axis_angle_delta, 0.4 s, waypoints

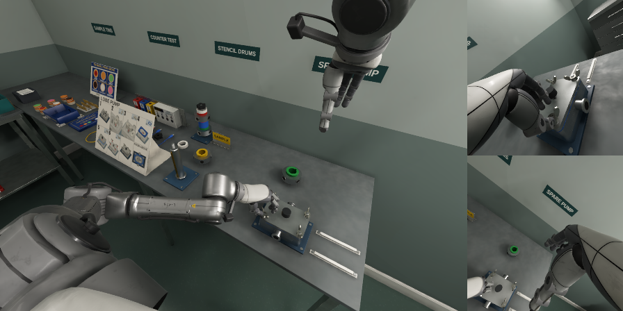R 556 75 509, 0 0 -100, 100 0 0, 104, tips 9 -10 133, 25 112 135, 7 113 135, -11 113 131. L 526 155 106, 23 -24 -94, -65 68 -33, 25, tips 15 -29 134, 25 -72 135, 6 -69 135, -11 -46 61. Base. Head 31 41. Camera 126 47 719, 64 39 -66, 52 -85 0

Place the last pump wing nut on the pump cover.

right position: 0.2 -0.1 -0.1; rotation: 0.92 -0.28 -0.26 0.1
left position: 0.9 -1.5 0.4; rotation: -0.62 -0.79 0.02 0.6; gripper: 6.8; thumb: -0.5 2.6 -0.1; index: 0.0 -1.9 0.0; middle: 0.0 -2.1 0.0; ring: 0.0 0.2 0.9
base: 0.0 0.0 0.0
head: -0.3 0.0
